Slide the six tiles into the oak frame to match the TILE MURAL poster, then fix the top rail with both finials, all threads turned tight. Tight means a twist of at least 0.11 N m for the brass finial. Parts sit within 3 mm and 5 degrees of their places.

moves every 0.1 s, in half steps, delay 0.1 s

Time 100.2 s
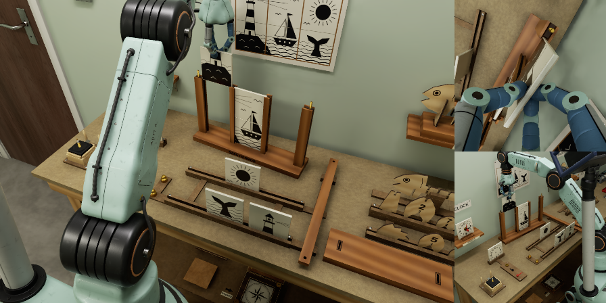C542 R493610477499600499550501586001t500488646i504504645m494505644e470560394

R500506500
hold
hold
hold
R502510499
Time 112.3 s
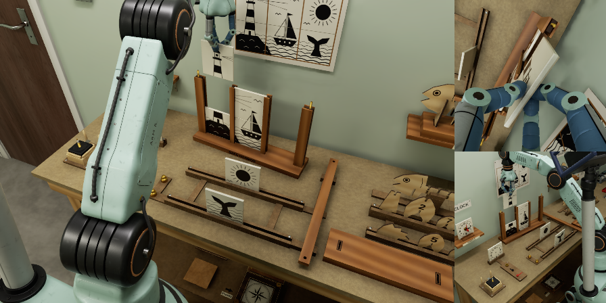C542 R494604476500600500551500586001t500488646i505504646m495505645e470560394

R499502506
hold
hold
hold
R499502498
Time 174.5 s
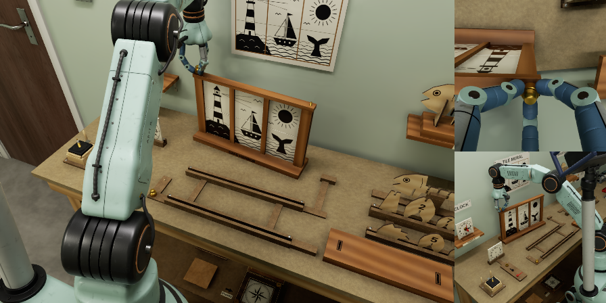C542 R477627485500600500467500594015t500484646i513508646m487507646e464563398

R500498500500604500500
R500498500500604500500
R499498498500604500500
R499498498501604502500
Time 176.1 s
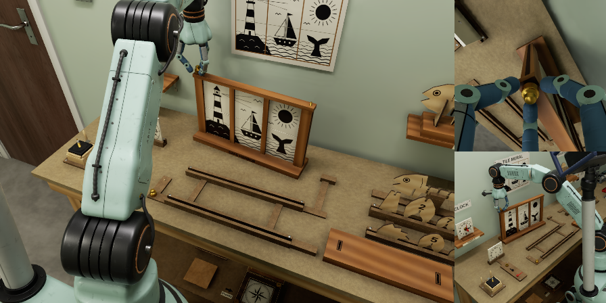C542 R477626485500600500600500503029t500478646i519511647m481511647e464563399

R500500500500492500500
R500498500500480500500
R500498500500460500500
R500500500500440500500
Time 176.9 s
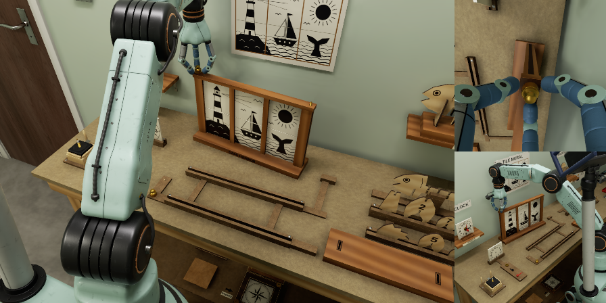C542 R477626485500600500565500576029t500478646i520511647m481512647e464563398

R500500500500396500500
R500500500500396500500
R500500500500396500500
R500500500500396500500
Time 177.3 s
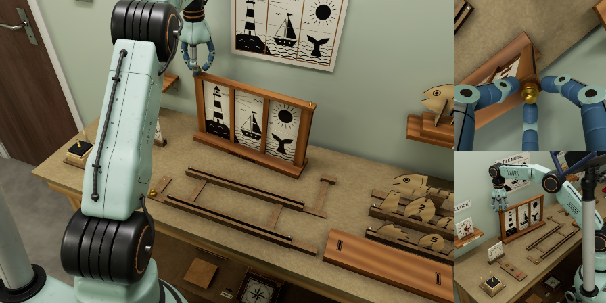C542 R477626485500600500493500600029t500478646i520511647m481512647e464563398

R500500500500396500500
R500500500502396499500
R500500500502396499500
R500500500500394500500
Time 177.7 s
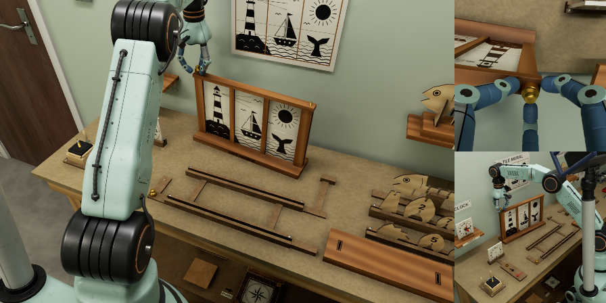C542 R477626485500600501424500565029t500478646i520511647m481512647e464563398

R500500500500396500500
R500500500500396500500
R500500500502396499500
R500500500502394499500t500502501i497499500m503498500
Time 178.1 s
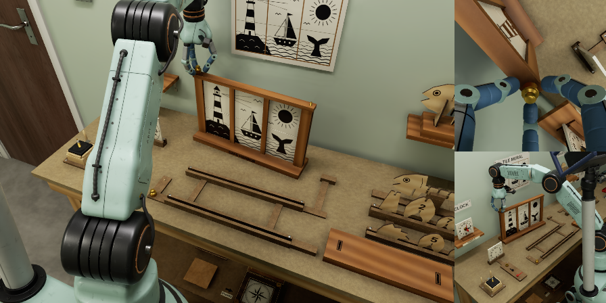C542 R477626485500600500400500492029t500478646i520511647m481512647e464563398

R500500500500396500500t500504501i495497500m505497500
R500500500500396500500t500505500
R500500500500404500500t500506500i495497500m505497500
R500500500502418499500t500506499i495497499m505497499
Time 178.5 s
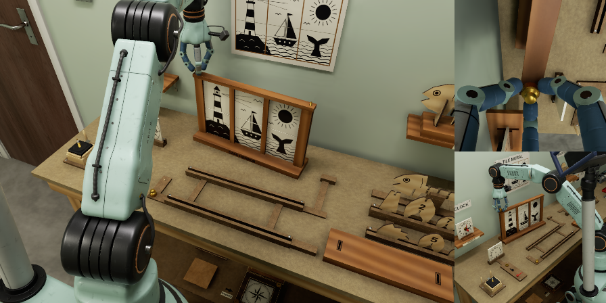C542 R477626485500600500433500426019t500483647i515509647m485509647e464563399

R500500500502438499500t500503500i495497500m503498500
R500500500500460500500t500503498i496497497m505497497
R500500500500488500500t500506497i492495495m509495495
R500500500500512500500t500510495i489493493m513494493
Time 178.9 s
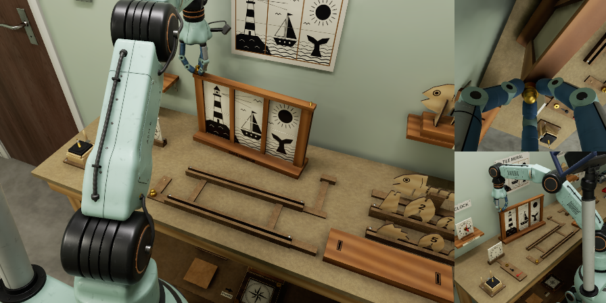C542 R477626485500600500459500409016t500484647i513508647m486507647e464563398

R500500500500536500500
R500500500500560500500t500509496
R500498500500580500500
R500498500500594500500m511493494
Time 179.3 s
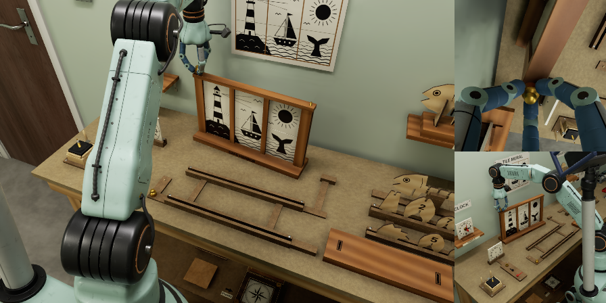C542 R477626485500600501425500433015t500485646i514507647m487508647e464563398

R500500500498602501500
R500498500498604501500
R500498500500604500500
R499498498500604500500
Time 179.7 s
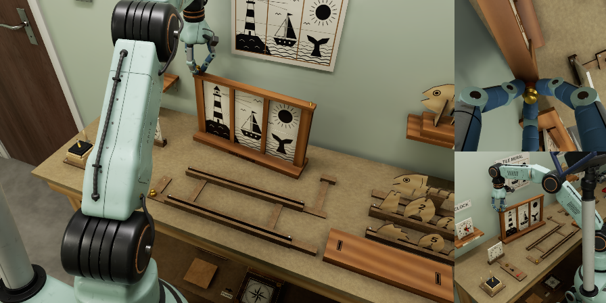C542 R477626485500600500400500505015t500485647i514507647m487508647e464563398

R499498498500604500500
R500500500498604501500
R500498500498606501500
R500498500500604500500
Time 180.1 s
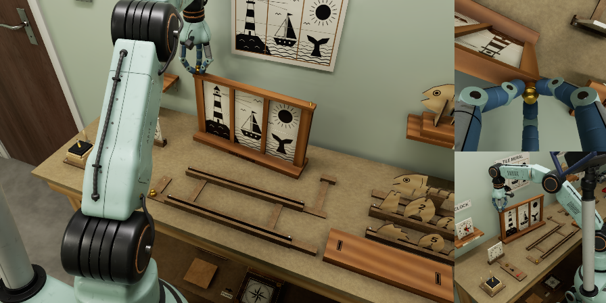C542 R477626485500600500433500574015t500485647i514507647m487508647e464563399

R499498498500604500500
R499498498500606500500
R500498500500606500500
R500498500500604500500
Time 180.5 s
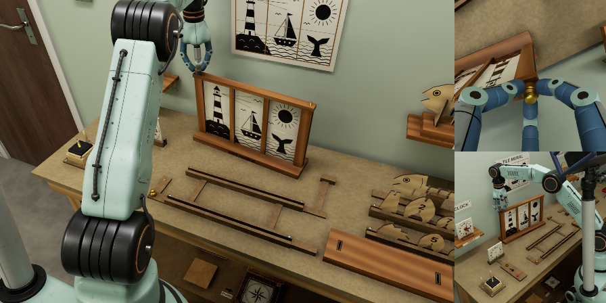C542 R478626485500600500505500600015t500485647i514507647m487508647e464563398

R500498500500604500500
R500498500500604500500
R500498500500604500500
R500498500501604502500
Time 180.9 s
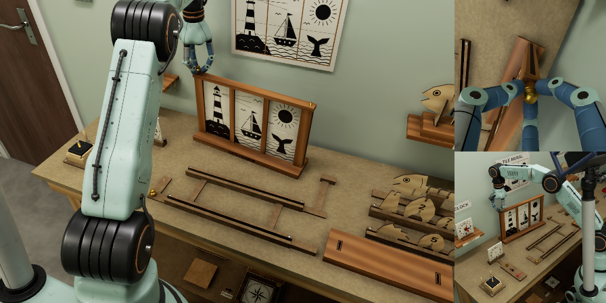C542 R477626485500600500574500567015t500485647i514507647m487508647e464563399

R500498500501596502500
R500498500500582500500t500508497i490495495m510494495
R498498501500560500500t500504499i495498498m504497498
R498498501500538500500t500499500i501500500m499500500
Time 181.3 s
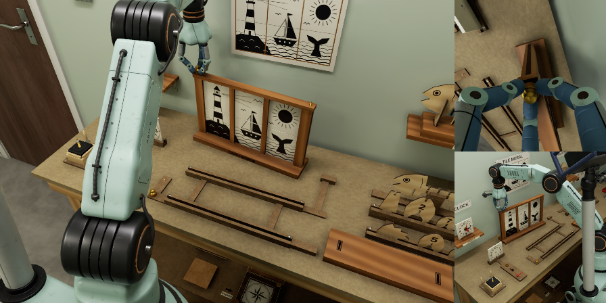C542 R477626485500600500599500513015t500485647i514508647m487508647e464563398

R500498500500522500500t500497500i502501500m498501500
Rt500495500i504502500m497502500
Rt500494499i505503499m495503499
Ri504503500
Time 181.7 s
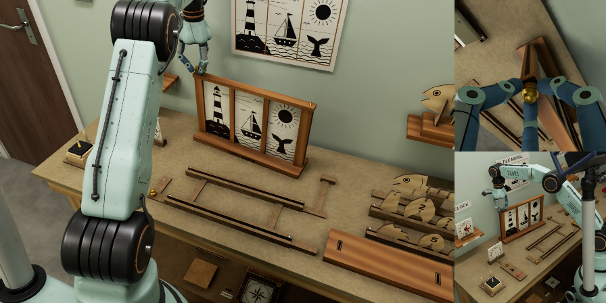C542 R477626485500600500600500503024t500480647i517509647m483510647e464563398

Rt500498500
hold
R500502500500492500500
R500502500500480500500
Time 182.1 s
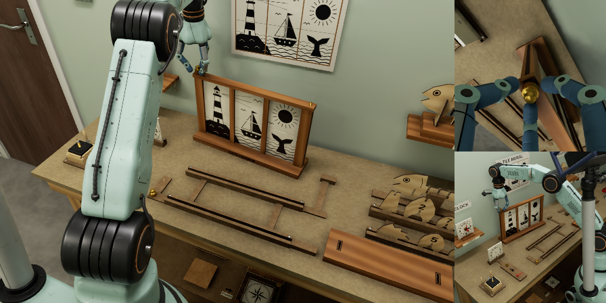C542 R477626485500600500600500505029t500477647i519511647m480512646e464563398

R500500500500462500500
R500500500500440500500
R500500500500420500500
R500500500500406500500
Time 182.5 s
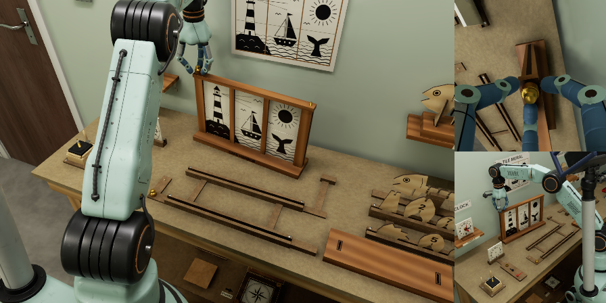C542 R477626485500600500589500546029t500478647i519511647m480512646e464563398

R500500500500398500500
R500500500500396500500
R500500500500396500500
R500500500500396500500
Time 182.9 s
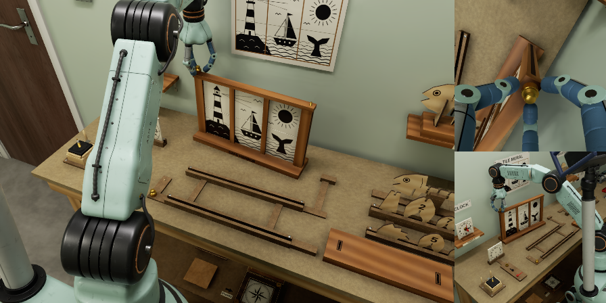C542 R477626485500600500531500595029t500478647i519511647m480512646e464563399

R500500500500396500500
R500500500500396500500
R500500500502396499500
R500500500502396499500
